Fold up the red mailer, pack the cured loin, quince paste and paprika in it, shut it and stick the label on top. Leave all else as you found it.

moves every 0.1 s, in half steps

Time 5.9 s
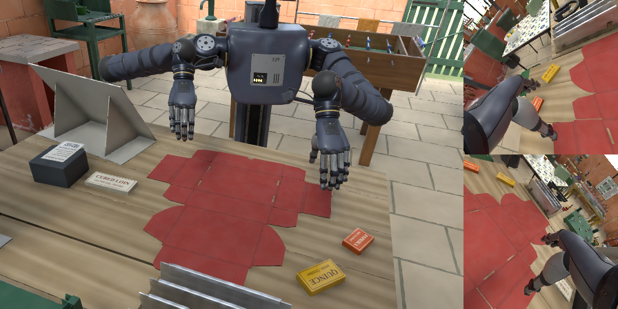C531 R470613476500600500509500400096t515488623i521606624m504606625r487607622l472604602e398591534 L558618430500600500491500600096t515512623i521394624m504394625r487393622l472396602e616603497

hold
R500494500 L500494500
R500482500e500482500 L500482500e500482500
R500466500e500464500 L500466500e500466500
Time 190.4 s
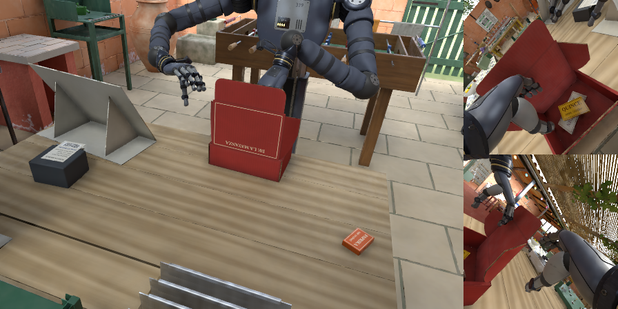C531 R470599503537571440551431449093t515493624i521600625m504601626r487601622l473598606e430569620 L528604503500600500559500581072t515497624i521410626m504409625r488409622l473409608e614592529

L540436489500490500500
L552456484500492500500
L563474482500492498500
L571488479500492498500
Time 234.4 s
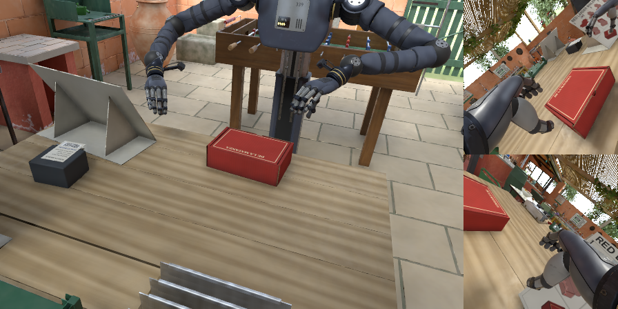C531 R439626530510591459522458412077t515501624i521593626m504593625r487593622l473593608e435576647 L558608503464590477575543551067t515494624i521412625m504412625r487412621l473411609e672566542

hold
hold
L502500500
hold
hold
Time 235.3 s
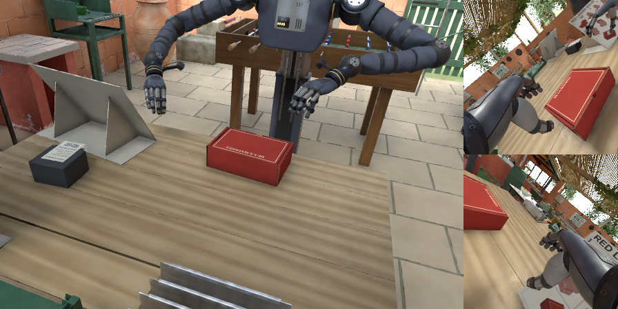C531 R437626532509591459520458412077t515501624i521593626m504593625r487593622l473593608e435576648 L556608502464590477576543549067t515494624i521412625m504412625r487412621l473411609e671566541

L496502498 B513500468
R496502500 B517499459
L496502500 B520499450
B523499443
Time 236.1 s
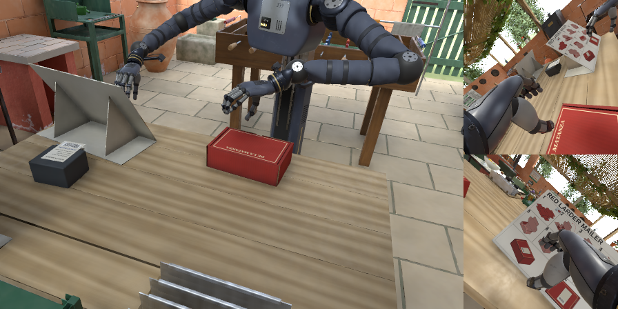C531 R403626562495591458491458410077t515501624i521593626m504593625r487593622l473593608e438576673 L505609496459590490588543522067t515494624i521412625m504412625r487412621l473411609e626566495

R500500502 B532498422
B532498423
B531498424
B530498427
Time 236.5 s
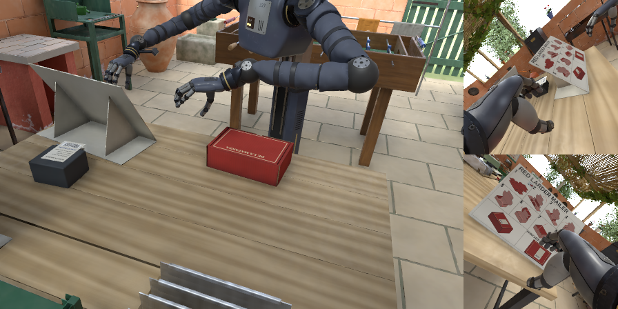C531 R385626590486591460470458415077t515501624i521593626m504593625r487593622l473593608e446576690 L468609502458591500591542501067t515494624i521412625m504412625r487412621l473411609e585566472

B528498432
R500500500 B525498438
B522498446
R502498500 B519499455
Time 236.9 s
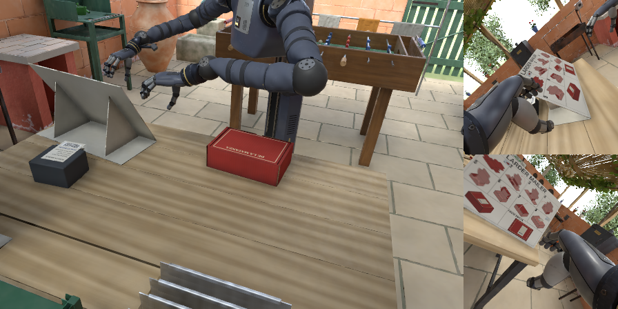C531 R375626616478591464454458422077t515501624i521593626m504593625r487593622l473593608e455576703 L440609514458591508589542483067t515494624i521412625m504412625r487412621l473411609e549566462

B516499464
B512499473
R500498498 L502500498 B507499483
R500498496 L504498497
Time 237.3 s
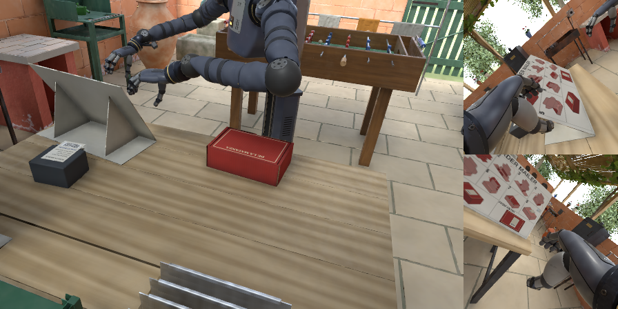C531 R372626628475591466447458427077t515501624i521593626m504593625r487593622l473593608e459576707 L428609521459591512587542475067t515494624i521412625m504412625r487412621l473411609e532566459

hold
hold
hold
hold
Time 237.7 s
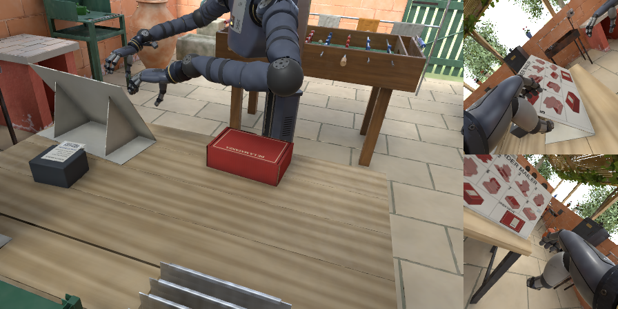C531 R372626628475591466447458426077t515501624i521593626m504593625r487593622l473593608e459576707 L429608520459590512587543476067t515494624i521412625m504412625r487412621l473411609e532566459

L491466495t500496500i500505500m500504500r500505500l500502500 B500500500
L485430488500498498500t500488500i500512500m500512500r500512500l500510500
L484416486500496498500t500488500i500512500m500512500r500512500
L484418486t500489500i500512500m500512500r500512500
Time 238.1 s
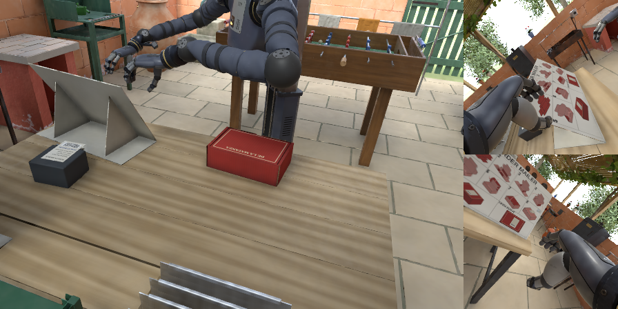C531 R372626628475591466447458426077t515501624i521593626m504593625r487593622l473593608e459576707 L425594518460591511588542477046t515484624i521423625m504423625r487423621l473421610e530561457

L482418484498498498500t500492500i500505500m500505500r500505500l499506499
L482420484498496498500t500498500i500505500m500505500r500504500l500504500
L476426481t500497500i500502500l500504500
L469438474500498498500i500502500m500502500
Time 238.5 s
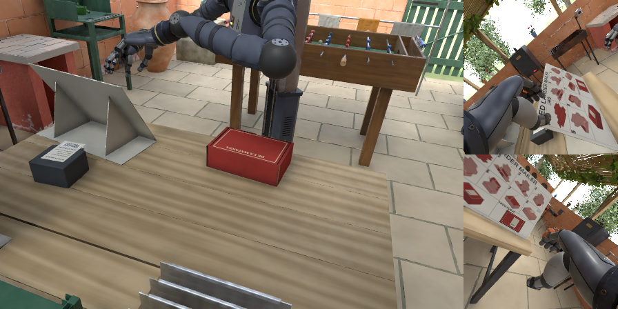C531 R372626628475591466447458426077t515501624i521593626m504593625r487593622l473593608e459576707 L421579514461591510589540478036t515479624i521429625m504429625r487428621l473425609e526554456

L458456465500498498500t500492498i500504499m500502499
L447474455500496498500t500498500i500501500m500501500
L436488446498496498500t500501500i500499500m500499500
L432498443498496498500m500499501e461494505
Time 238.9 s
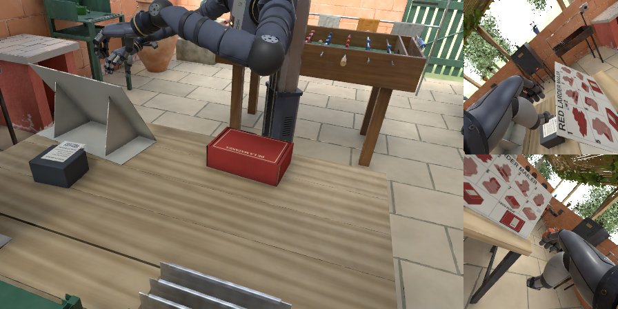C531 R372626628475591466447458426077t515501624i521593626m504593625r487593622l473593608e459576707 L408572503463592508590538480032t515476624i521430625m504429625r487428621l473426609e519553457

L436510446m500499500
L444518451500496500500
L456538462
L469558472498496500500
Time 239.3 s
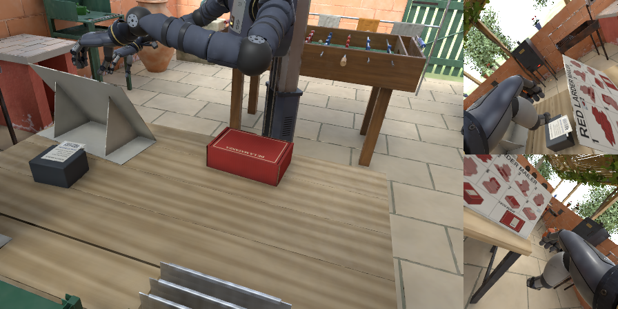C531 R372626628475591466447458426077t515501624i521593626m504593625r487593622l473593608e459576707 L397579493464593508591537483034t515478624i521429625m504429625r487429621l473426609e511554458

L478574481498496498500
L484582486
L485584488500496500500
L487584488498496500500
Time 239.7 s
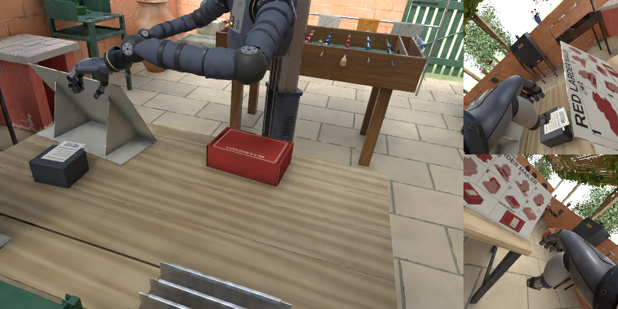C531 R372626628475591466447458426077t515501624i521593626m504593625r487593622l473593608e459576707 L393597490465593506592536485034t515478624i521429625m504429625r487429621l473426609e509561461

L487584488498496498500
L485584488
L485584488500498498500e484528516
L487578488500496498500e484522514
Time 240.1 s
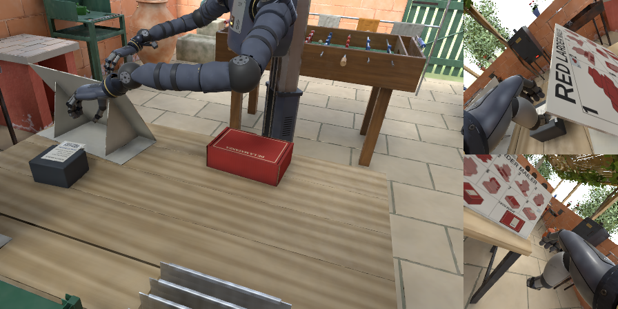C531 R372626628475591466447458426077t515501624i521593626m504593625r487593622l473593608e459576707 L390616487466594505593534486034t515478624i521429625m504429625r487429621l473426609e506567464

L493546493
L498514498
hold
L502498500
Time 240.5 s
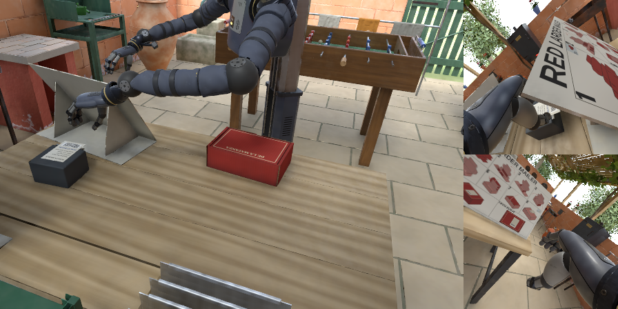C531 R372626628475591466447458426077t515501624i521593626m504593625r487593622l473593608e459576707 L389619487466594505593534487034t515478624i521429625m504429625r487429621l473426609e505569465

hold
hold
L502512498500500514500
L506524499503500527500
L508530499504500531500
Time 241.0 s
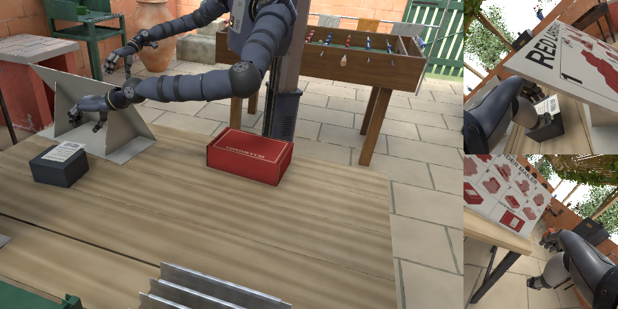C531 R372626628475591466447458426077t515501624i521593626m504593625r487593622l473593608e459576707 L389622487457590506589543488034t515478624i521429625m504429625r487429621l473426609e508573466

L506528499504500533500
L506530501504500533500
L506530501504500533500
L506530499504498533500
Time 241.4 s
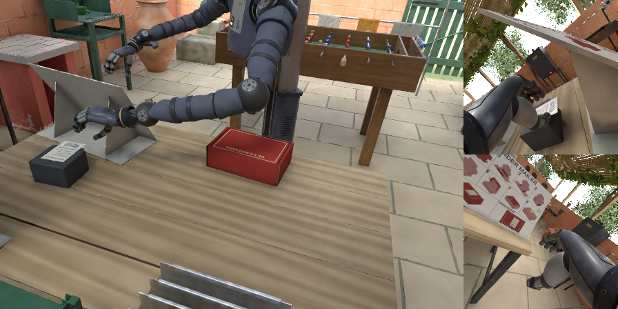C531 R372626628475591466447458426077t515501624i521593626m504593625r487593622l473593608e459576707 L390628487437577509576564489034t515478624i521429625m504429625r487429621l473426609e515585471

L506530499504498531500
L502534500504500531500
L494536499504500533500
L486544500506500535500
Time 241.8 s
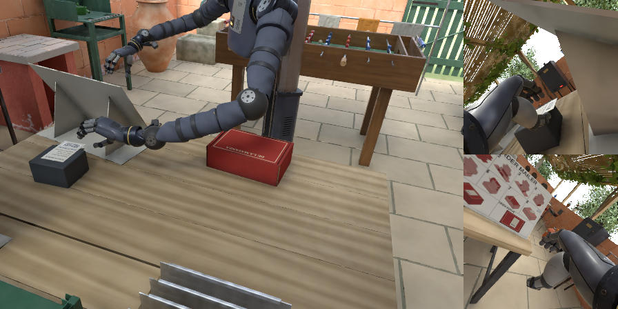C531 R372626628475591466447458426077t515501624i521593626m504593625r487593622l473593608e459576707 L390634487420559511558581492034t515478624i521429625m504429625r487429621l473426609e514594478

L473544505504500533500
L455526509502500520500
L438508511t500496500i500503500m500504500r500504500l500504500
L445498507i500504500m500505500r500505500l500505500
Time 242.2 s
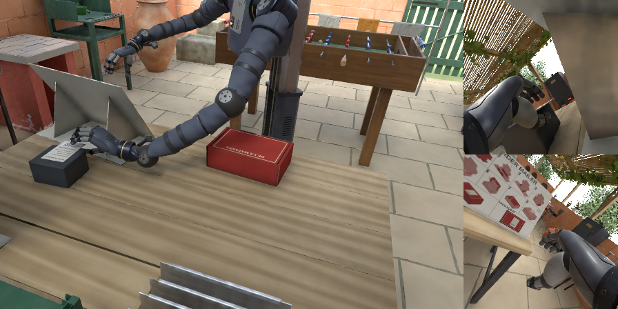C531 R372626628475591466447458426077t515501624i521593626m504593625r487593622l473593608e459576707 L380640488412545512545589494033t515477624i521429625m504429625r487429621l473427609e497598491

L461498503t500496500i500504500r500505500
L480500500t500496500i500504500m500503500r500503500l500504500
Li500501500m500501500
Lt500490498i500505499m500503499
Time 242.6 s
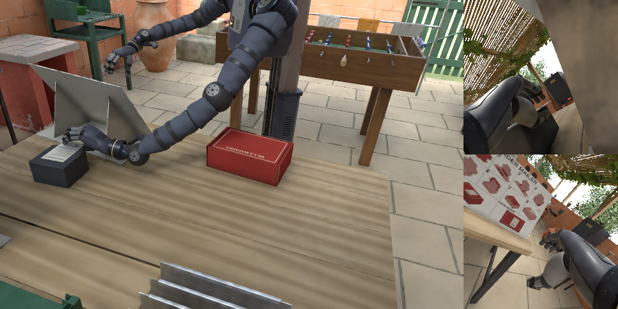C531 R372626628475591466447458426077t515501624i521593626m504593625r487593622l473593608e459576707 L374639489412545512545589494023t516473624i521434625m504434625r487434621l473432609e490596495

Lt499496500i500504500m500505500r500505500l500505500
Ll500505500
Lt500500501i500503501m500504501r500505500l500505500
Lt500498500i500504500m500505500r500505500l500506500
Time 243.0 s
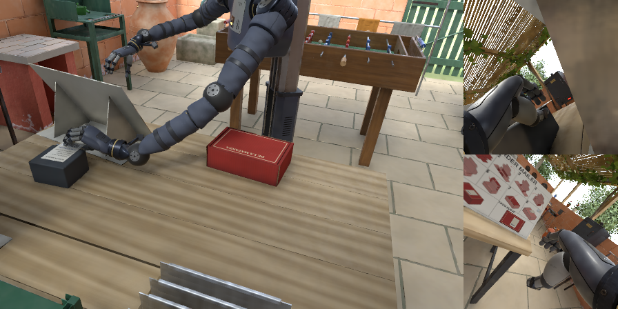C531 R372626628475591466447458426077t515501624i521593626m504593625r487593622l473593608e459576707 L375640489412545512545589494014t515468624i521438625m504439625r487439621l473437609e490596495

Lt500497500i500505500m500505500r500505500l500505500
Lt500496500i500506500m500505500r500505500l500506500
Li500505500m500505500r500505500l500506500
Lt500496500i500506500m500505500r500505500
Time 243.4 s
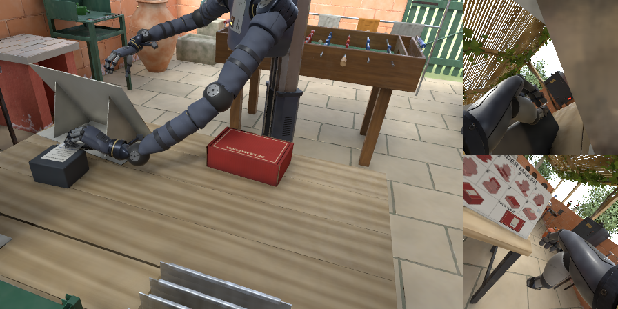C531 R372626628475591466447458426077t515501624i521593626m504593625r487593622l473593608e459576707 L375640489412545512545589494004t515464624i521444626m504445626r487445622l472444610e490596495

Lt500496500i500505500m500505500
Lt500496500m500500499
Lt501489496i500506497m500503497r500505500l500504500
Lt503478490i499511494m500506496
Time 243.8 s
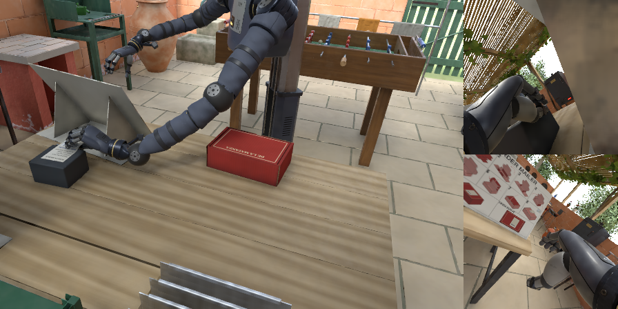C531 R372626628475591466447458426077t515501624i521593626m504593625r487593622l473593608e459576707 L375639489412545512545589494001t515463625i521447626m504446625r487448622l472448610e490596495

Lt504470485i498516492m501509496r501505498
L501496504i498517492r502506497
L505488509t503474487
L515472512i503517492m500508496r501502499
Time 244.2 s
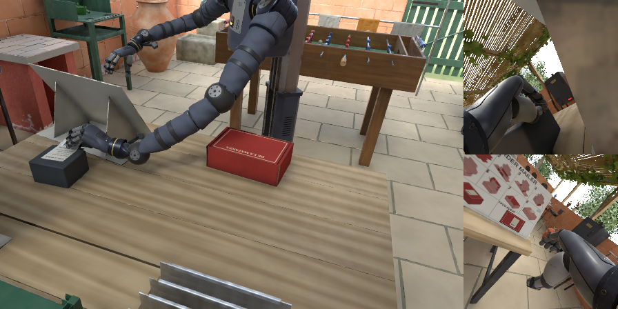C531 R372626628475591466447458426077t515501624i521593626m504593625r487593622l473593608e459576707 L375638489411545512545589494000t517458623i519447625m505449624r488453621l472451609e492596493

L527452509
L538428499t500478489i500518491m500506497
L545412491
L552406488
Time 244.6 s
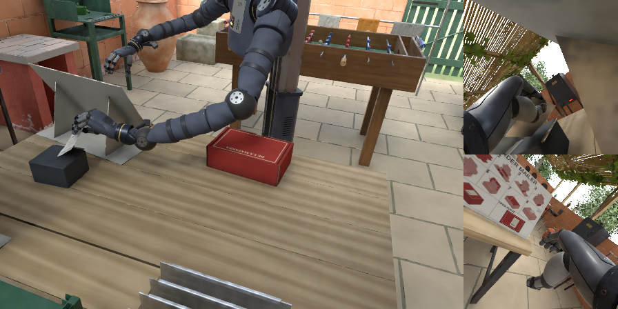C531 R372626628475591466447458426077t515501624i521593626m504593625r487593622l473593608e459576707 L383624490412546511545589494000t517457622i519447625m504450624r488453621l472451609e509596482

L552414488
L533446494
hold
L498498502
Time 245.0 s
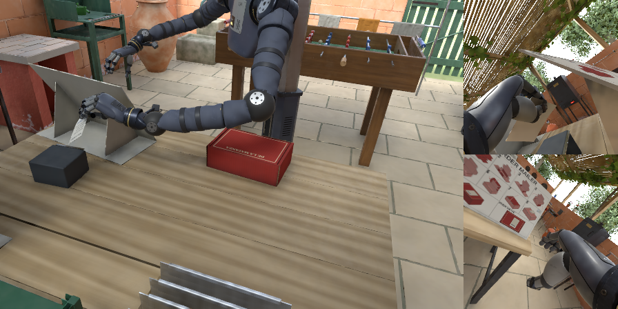C531 R372626628475591466447458426077t515501624i521593626m504593625r487593622l473593608e459576707 L390612488412546512545589494000t517457622i520447625m504450624r488452621l472451609e519593476

hold
B500500501
Lt499479490 B496500508
B488500521
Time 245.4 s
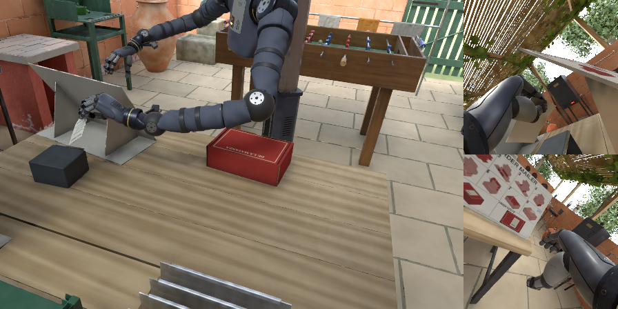C531 R372626627475591466448458426077t515501624i521593626m504593625r487593622l473593608e458576707 L391612487412546511545589494000t517457622i520447625m504450624r488452621l472451609e521593476

R502498498 L504500499 B480499535
L508496497 B474499548
R506496497 B468498558
L504498499 B464498565
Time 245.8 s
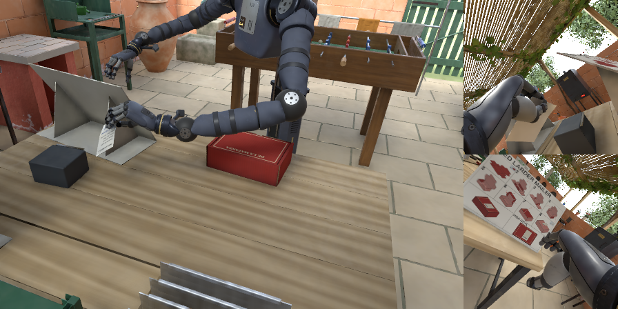C531 R380626608480591463459458419077t515501624i521593626m504593625r487593622l473593608e454576699 L418612472411545498545589501000t517457622i520447625m504450624r488452621l472451609e548593480

B462498569
B461498570
R500500500 B462497570
B464498565
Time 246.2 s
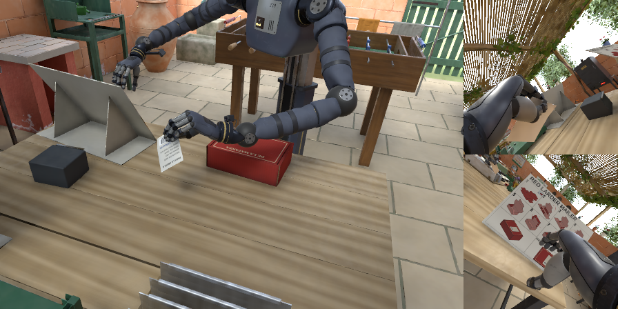C531 R396626582489591459477458412077t515501624i521593626m504593625r487593622l473593608e448576687 L463611458413545479544589510000t517457622i520447625m504450624r488452621l472451609e588593493

B469498555
L496500501t498479490i499519491m500505497r500502499 B475499544
R496502501 B482499531
R496502501 L494502501 B490500517
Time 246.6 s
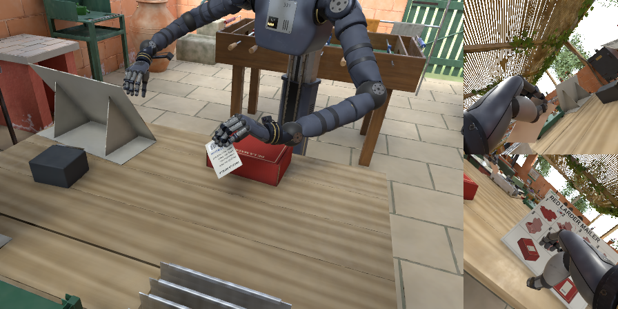C531 R410626568495591458490458410077t515501624i521593626m504593625r487593622l473593608e447576679 L494611455417545467542589516000t517457622i523448625m504450624r488452621l472451609e612593507

R496502501 L494502499t497479490i497517492
R496502501 L494502499
hold
L500500500i499518491
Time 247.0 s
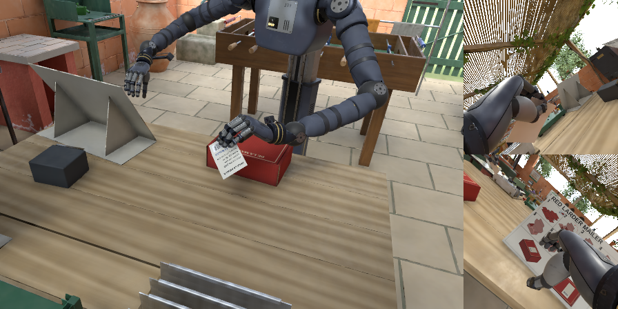C531 R411626567495591458490458410077t515501624i521593626m504593625r487593622l473593608e447576679 L495612455417546467542589517000t516457622i520447625m503450624r488452621l472451609e614593508

R502498500
Li500519491
Li501520490
hold
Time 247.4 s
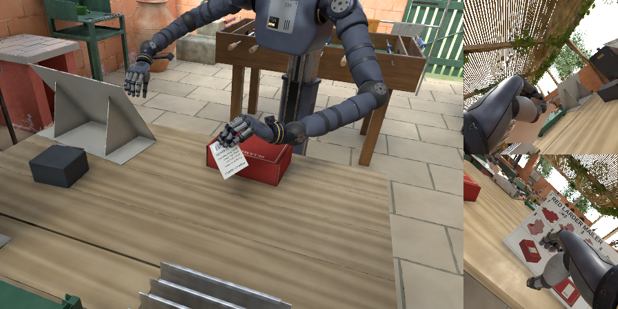C531 R411626567495591458491458410077t515501624i521593626m504593625r487593622l473593608e447576679 L495612455417545467542589517000t515457622i519447625m503450624r488452621l472451609e614593508

hold
Lt498479490i499519491m501505498
R516496488502496500500t500505500i500496500m500495500r500496500l500495502 L506500513496506500500
R547490461506486503500 L521502541490518499500
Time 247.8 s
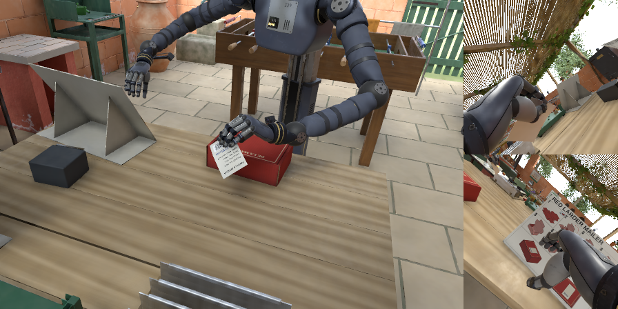C531 R412626566496591458492458410076t515501624i521592626m504592625r488593622l473592608e446576678 L496612456417545467543589515000t516458622i521448625m504449625r488451621l472451609e614593508

R572486440510478503500t500505500i500496500m500495500r500496500l500495501 L533504560486528498500
R581482435510476503500t500505500i500496500m500495500r500496500l500496500 L538506569486532498500i498517491r500504498
R581482435509478505500t500505500i500496500m500495500r500495500 L536504569486534496500
R581484435509478505500i500496500m500495500l499496500 L534504571486534496500
